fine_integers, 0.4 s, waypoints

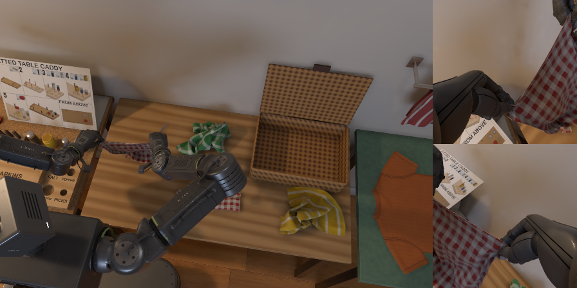R 522 -113 219, 35 28 -89, 85 32 43, 0, tips 11 39 103, 19 42 105, 4 43 108, -10 38 102, -23 40 92. L 504 92 205, 41 -11 -91, -88 23 -43, 0, tips 11 -37 105, 19 -45 106, 3 -43 106, -10 -38 102, -23 -40 92. Base. Camera -51 -435 1420, 45 6 -89, 15 -99 1
52158,-11288,21858,16341,24379,6621,0,1148,3899,10314,1897,4160,10539,370,4255,10762,-1036,3807,10237,-2347,3992,9189,50445,9220,20509,-17278,22439,-5023,0,1143,-3716,10456,1867,-4479,10632,297,-4266,10581,-1038,-3827,10244,-2282,-4001,9173,0,0,0

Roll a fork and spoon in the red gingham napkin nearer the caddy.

48472,-11479,18101,16320,24388,6575,54,1648,6358,8919,1501,2384,9647,423,2915,9984,-1036,3803,10238,-2343,3989,9189,46957,9349,17009,-17295,22421,-4947,0,1725,-7169,8346,1539,-2151,9495,400,-3146,9984,-1036,-3895,10242,-2315,-4024,9171,-5,-9,3
